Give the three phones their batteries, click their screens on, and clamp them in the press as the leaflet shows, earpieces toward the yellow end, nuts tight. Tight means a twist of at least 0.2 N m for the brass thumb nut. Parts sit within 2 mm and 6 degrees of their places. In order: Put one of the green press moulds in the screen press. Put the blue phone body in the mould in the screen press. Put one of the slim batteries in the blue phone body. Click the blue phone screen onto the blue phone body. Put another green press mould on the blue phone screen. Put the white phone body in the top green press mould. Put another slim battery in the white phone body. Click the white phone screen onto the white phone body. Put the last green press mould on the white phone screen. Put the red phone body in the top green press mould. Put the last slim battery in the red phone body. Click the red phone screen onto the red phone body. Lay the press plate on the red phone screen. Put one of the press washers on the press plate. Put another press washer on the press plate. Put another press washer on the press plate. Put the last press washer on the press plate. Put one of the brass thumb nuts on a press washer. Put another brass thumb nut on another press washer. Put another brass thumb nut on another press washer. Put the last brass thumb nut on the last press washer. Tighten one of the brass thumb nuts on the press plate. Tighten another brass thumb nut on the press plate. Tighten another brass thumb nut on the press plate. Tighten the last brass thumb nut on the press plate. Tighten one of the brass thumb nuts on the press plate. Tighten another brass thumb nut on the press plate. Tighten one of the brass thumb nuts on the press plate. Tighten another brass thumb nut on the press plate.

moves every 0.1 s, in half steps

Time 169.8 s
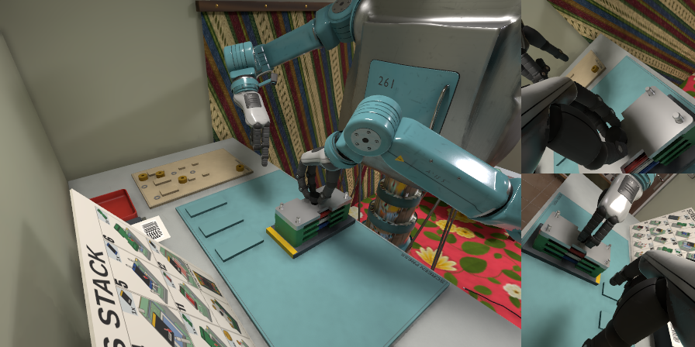C531 R500573399500600500526500404070t515488623i515603625m506543578e498537491 L530583368500600502556501417017t516470624i524438626m506438625e604560322

R497500500500502500500t500501501i499497501 L500500500t500485495i499509497m500507497
R480500501500516500500t500507501i499491501 Lt500494499i499503499m500503499
R456500501500534500500t500512502i500487501m500500499 Lt500501500i500499500m500499500
R426500501500558500500t500514501i500489497 Lt500501500m500499500
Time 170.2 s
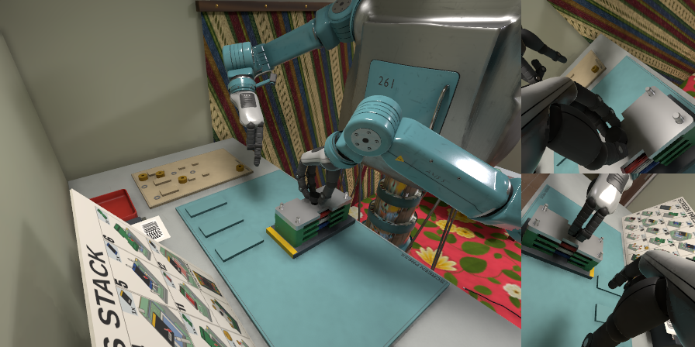C531 R495573399500600500514500401060t515493624i515594626m506544575e499536492 L530583368500600502556502417019t515471625i524437626m506437625e604560322

R401500499500578500500i500491491 Lt500499500
R387500500500590500500i500489484 L500498500t500500499i500499500
R382498499500594503500t500501497i501490485 L500492500t500503500i500497500m500497500
R381498500500594503500t501505493i502490491 L501472499t500507500i500492500m500492500
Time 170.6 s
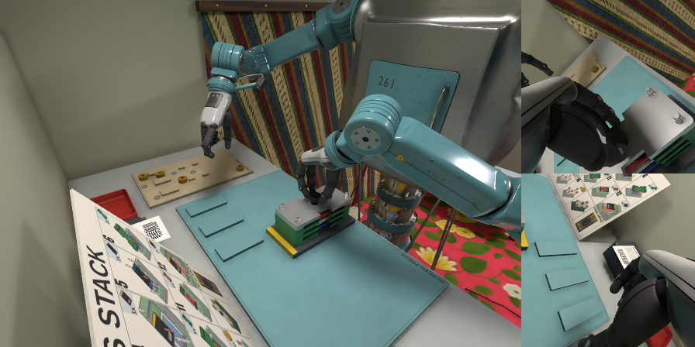C531 R473573398501600500454500411042t515504624i515578611m506544574e498537490 L530583368500600501556501417022t515473624i524435626m506436625e603560322

R382500499500594503500t501511484i502490497 L504454493t500506500i500494500
R382508499500596503500t501511484i501494499 L517450464500490500500t500502500m501496500
R385520498501596501500t500510489i500495500 L531454431500478500500
R395542499501594501500t500509495i500496500 L543472402499472499500e566490457
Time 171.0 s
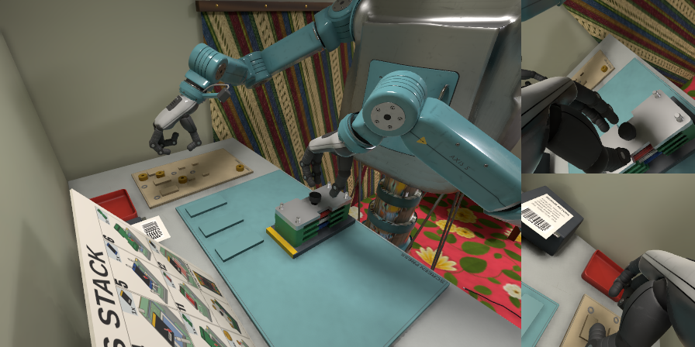C531 R448575398501600500408501461025t516517608i517570608m506544574e496541475 L534573361499600501562502421033t515477624i524429626m506429625e606556317

R408564497500594503500t501510498 L549490390499470499500
R432584498500592503500t500500499i500499499 L549500390499472499500
R457594499503586503500i500499500 L546500396499474499500
R479586500503564503500t500501500 L537500415499478499500
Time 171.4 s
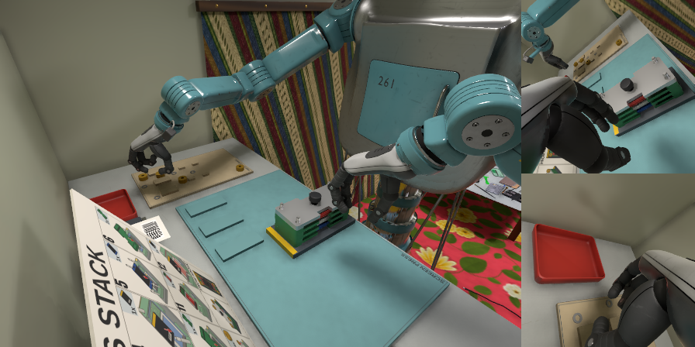C531 R433591398501600500403501526019t517522606i517567607m506544574e498544452 L544571338499600500577501436033t515477625i524429626m507429625e624554309

R492570500502536504500 L528500436499482499500
R497542500500516503500t501504500 L517500464
L506500487500496500500
Rt500502499i500497499m500500499
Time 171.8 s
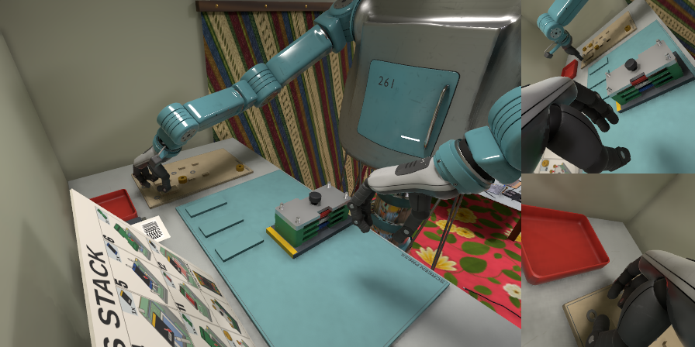C531 R431601398500600500409500543015t517525606i517566608m506544574e501545444 L549571329500600500582500443033t515477625i524429626m507429625e632551307

Rt500503500i500499500m500499500
Rt500501500i500498499m500500499
Ri500501500m500500501
Rt500501500
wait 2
R501514499
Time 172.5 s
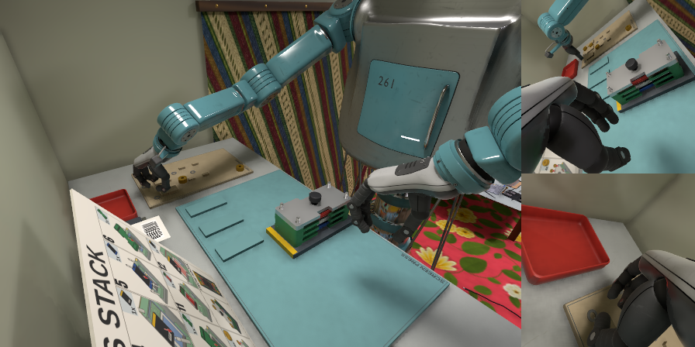C531 R431601398500600500409500542011t517528606i518566607m506543574e501545444 L549571329500600500582500443033t515477625i524429626m507429625e632551307

R501526499
R501532499
R500528500
R500520500
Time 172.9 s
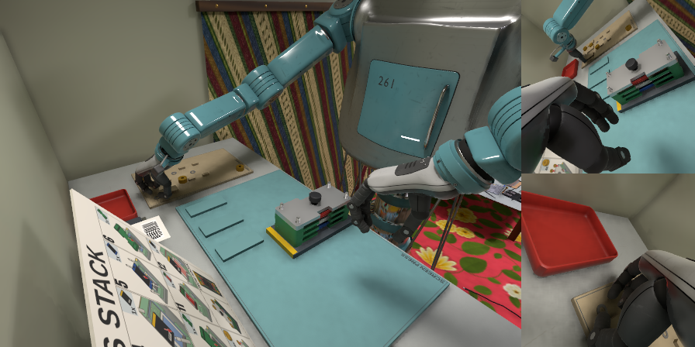C531 R432607397500600500409500542011t517528606i518566607m506543574e502546442 L549571329500600500582500443033t515477625i524429626m507429625e632551307

R500514500
hold
hold
hold
Rt500505501i500496501
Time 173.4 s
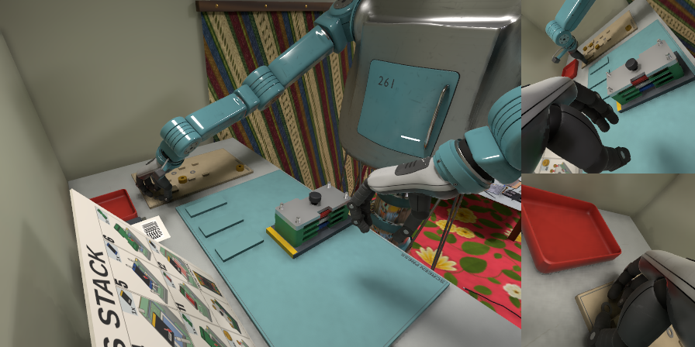C531 R432608397500600500409500542011t517528606i518566607m506543574e503546441 L549571329500600500582500443033t515477625i524429626m507429625e632551307

Rt500505500
R500504500i500496500
Ri501495500
Ri501495500
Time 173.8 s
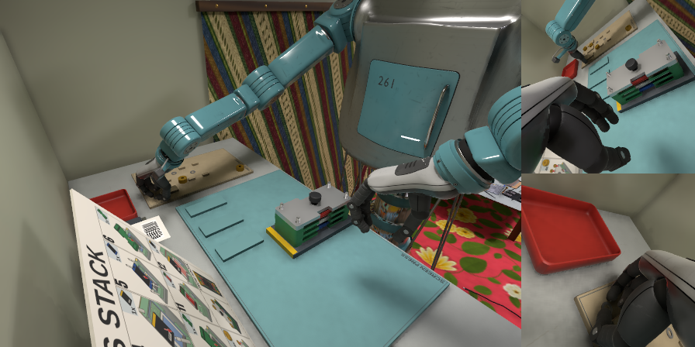C531 R431608398500600500409500542004t517533606i518562607m506543574e502546441 L549571329500600500582500443033t515477625i524429626m507429625e632551307

R503502500t500501500
Rt500502500i500495500
Rt500503500i500495500
Rt501500499i500498499m500500499
Rt501502498i501497498m500500497
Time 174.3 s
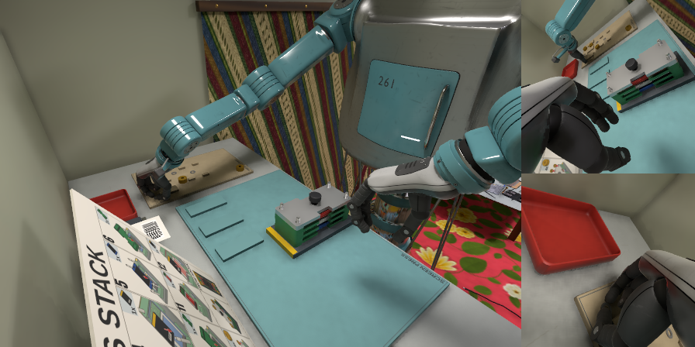C531 R431608398500600500409500542003t517533607i518559608m506543574e502546441 L549571329500600500582500443033t515477625i524429626m507429625e632551307

hold
R501502499t500504498i500496498m500500497
Ri500496499m500500497
Rm500500497
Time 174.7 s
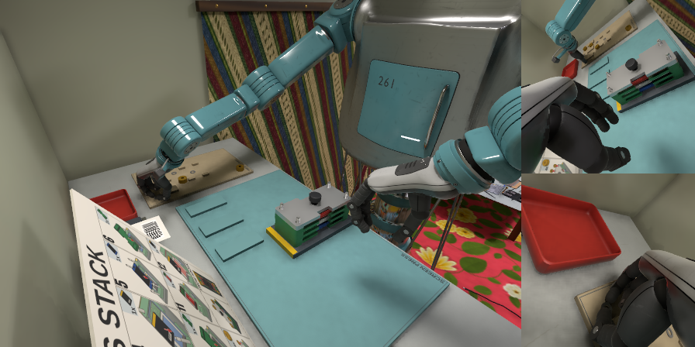C531 R432608398500600500409500542003t517533606i518559608m506544570e503546441 L549571329500600500582500443033t515477625i524429626m507429625e632551307

Rm500500497
hold
Ri501496498m500500497
hold
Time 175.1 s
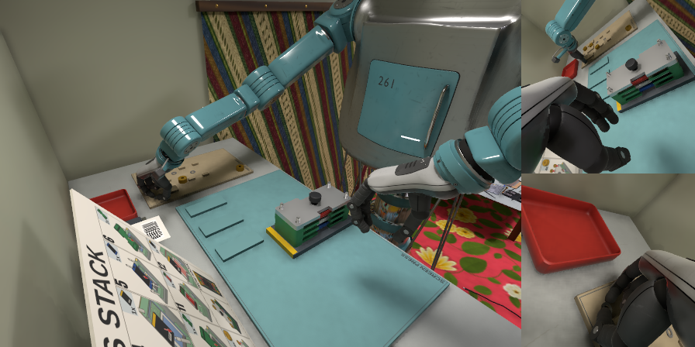C531 R432608398500600500409500542003t517533606i518559608m506544566e503546441 L549571329500600500582500443033t515477625i524429626m507429625e632551307

hold
R500486500500498500500m500501498
R501466499500494500500
R504436498500478500500
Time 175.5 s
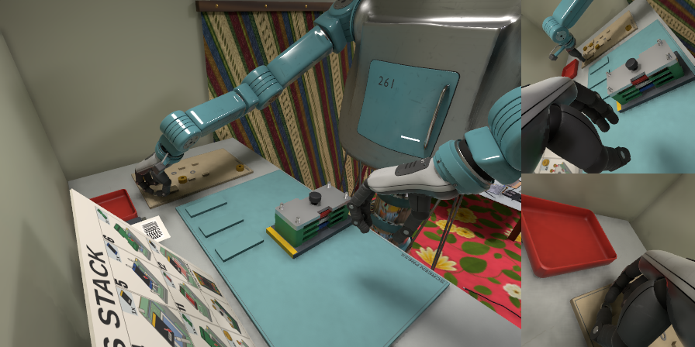C531 R432603397500600500408500539003t517533606i519559608m506544564e502546443 L549571329500600500582500443033t515477625i524429626m507429625e632551307

R515414498500460500500
R536402493500448500500
R559402486501442499500
R584422482501438499500e492494571
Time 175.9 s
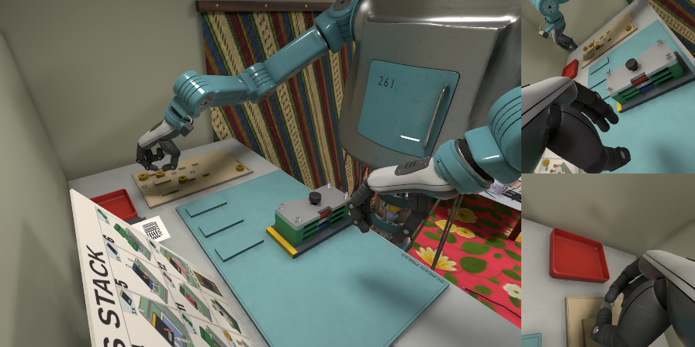C531 R441583395499600500400499502003t517533606i519559608m506545564e499546458 L549571329500600500582500443033t515477625i524429626m507429625e632551307

R602446477500438497500e499498564
R615472475500438497500e505506554
R620488472500438497500e510510542
R622498470501438499500e510510533
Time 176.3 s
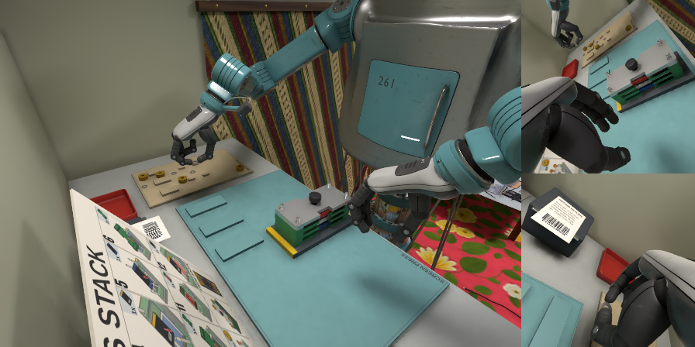C531 R465578390499600500409499458003t517533606i519559608m506545564e499547470 L549571329500600500582500443033t515477625i524429626m507429625e632551307

R622500470500438497500
R622502473500440497500
R620500472500440497500
R620500472501438499500
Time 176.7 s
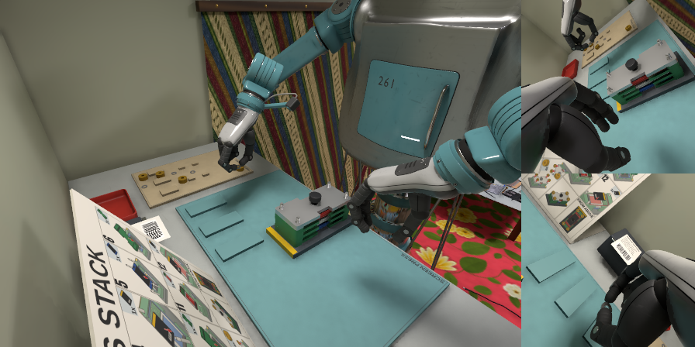C531 R491578385499600500436500423003t517533606i519559608m506545564e501549474 L549571329500600500582500443033t515477625i524429626m507429625e632551307

R622500470499438499500
R623502471499438499500
R623500471500438497500
R620500472501438499500
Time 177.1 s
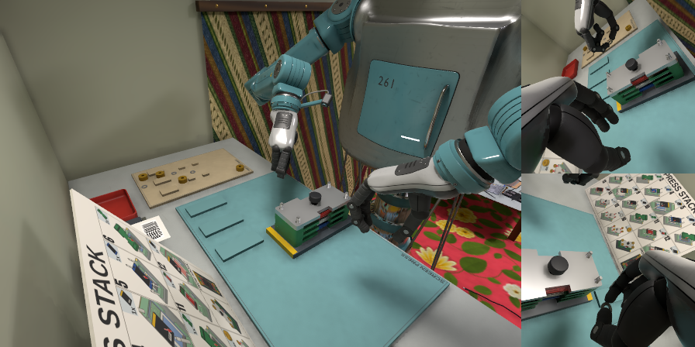C531 R517578380499600500476500403003t517533606i519559608m506545564e503552471 L549571329500600500582500443033t515477625i524429626m507429625e632551307

R619500470500438497500
R620500472500440497500e503506446
R616502473499442499500
R594518477500448500500
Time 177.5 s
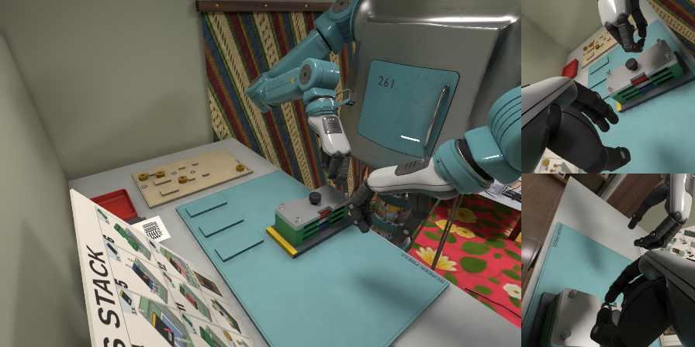C531 R542578374499600500520500402003t517533606i519559608m506545564e504553460 L549571329500600500582500443033t515477625i524429626m507429625e631551307

R566534484500460500500
R536536493500476497500
R515530498
R503518500500498500500
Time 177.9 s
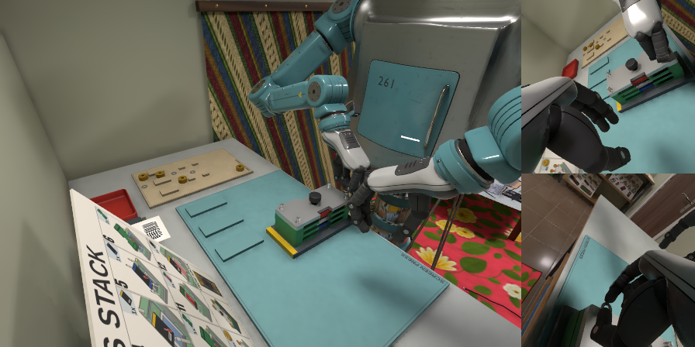C531 R549585373500600500535500406003t517533606i519559608m506545564e506556456 L549571329500600500582500443033t515477625i524429626m507429625e631551307

hold
hold
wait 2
R501500501500500497500
hold
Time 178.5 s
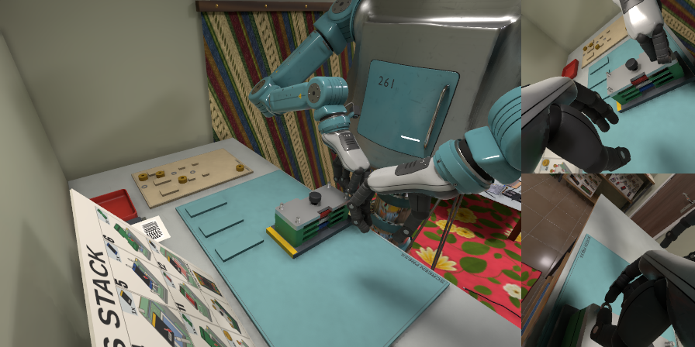C531 R549586373500600500535500406003t517533606i519559608m506545564e507556457 L549571329500600500582500443033t515477625i524429626m507429625e632551307

R501504501
R500510500
R500514500
R500514500
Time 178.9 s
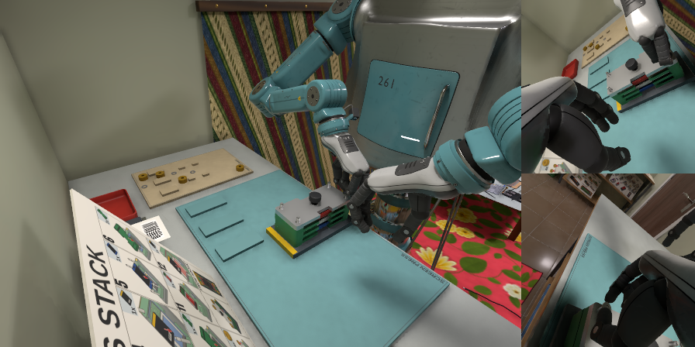C531 R549587373501600500535500406003t517533606i519559608m506545564e507557457 L549571329500600500582500443033t515477625i524429626m507429625e632551307

R500514500
R500512500t500503499i500497499
R500508500t500501500i500499500
Rt500499500i500501500
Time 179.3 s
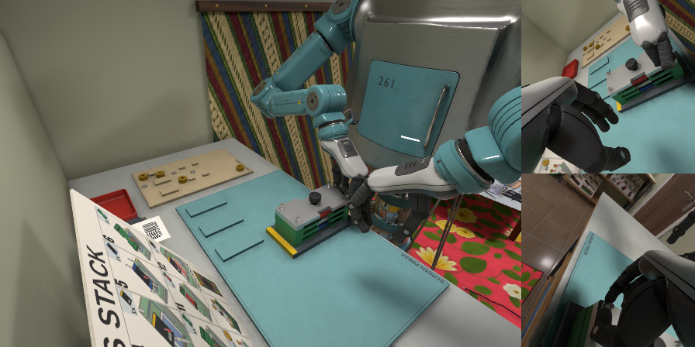C531 R549590373501600500535500406003t517533606i518559608m506545564e508557458 L549571329500600500582500443033t515477625i524429626m507429625e632551307

Rt500498500i500502500
Rt500497500i500503500
Rt500499500i500503500m500499504
Rt500498500i499503500m500499507
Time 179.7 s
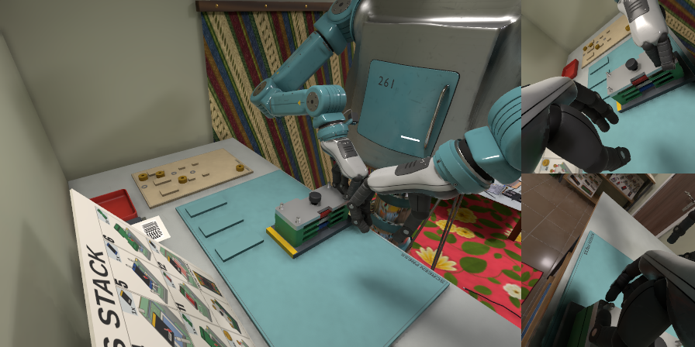C531 R549590373501600500535500406007t517531606i518562608m506544565e508557458 L549571329500600500582500443033t515477625i524429626m507429625e632551307

R500498500t500498500i499503500m500499507
R500492500m500500506
R500476500t500498500i500502500
R494458503
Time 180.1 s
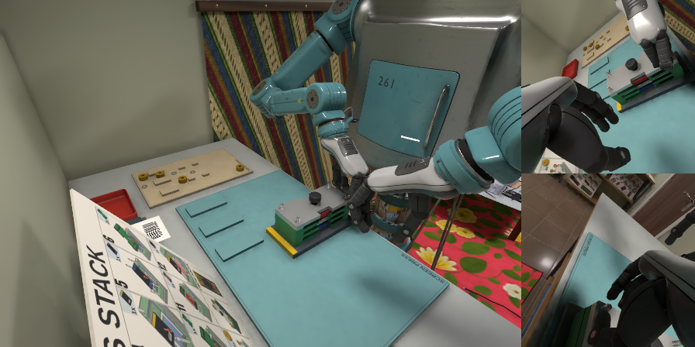C531 R549587373501600500535500406010t517529606i517565608m506543573e507557458 L549571329500600500582500443033t515477625i524429626m507429625e632551307

R470446518500498500500m500500501
R441446535500496500500
R417468549500494500500
R404490558500492500500
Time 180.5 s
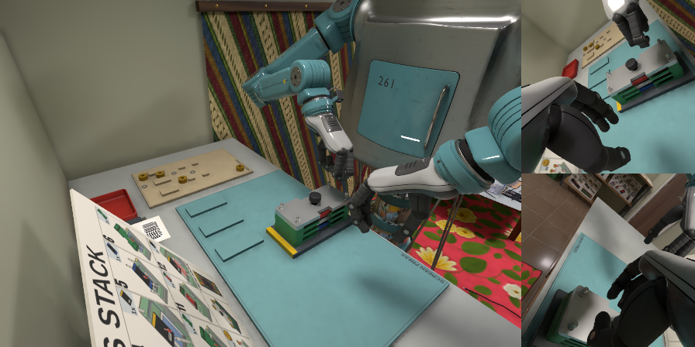C531 R538578379501600500537499407011t517528606i518566608m506543574e500549465 L549571329500600500582500443033t515477625i524429626m507429625e632551307

R395500562501492499500
R395500562501494499500
R397500560500494500500
R397500560501492501500
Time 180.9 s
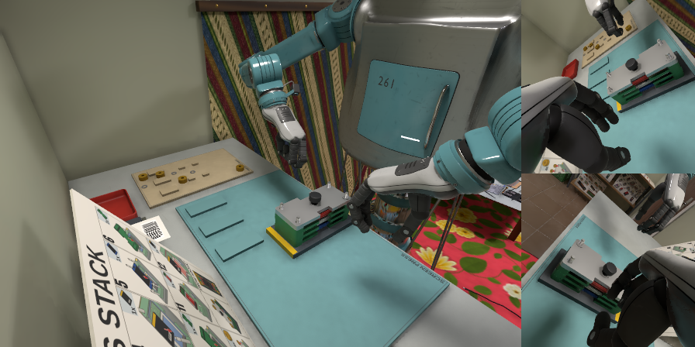C531 R516578392501600500542499409011t517528606i518566608m506543574e497540483 L549571329500600500582500443033t515477625i524429626m507429625e632551307

R395500562501492501500
R397500563501494501500
R397502563501494501500
R397502560500492500500
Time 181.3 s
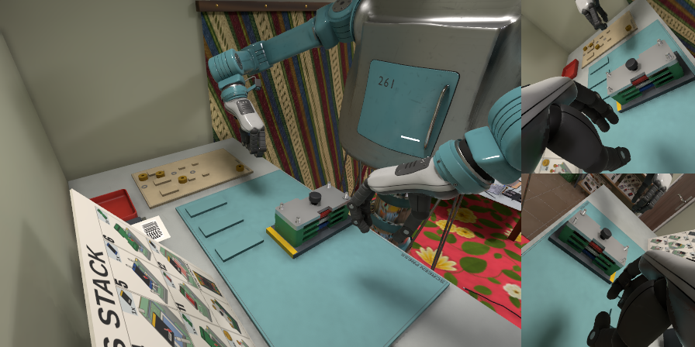C531 R493578405501600500546500411011t517528606i518566608m506543574e498533493 L549571329500600500582500443033t515477625i524429626m507429625e632551307

R397500560500492500500
R398502561501492501500
R397504563501492501500
R398512561501494501500
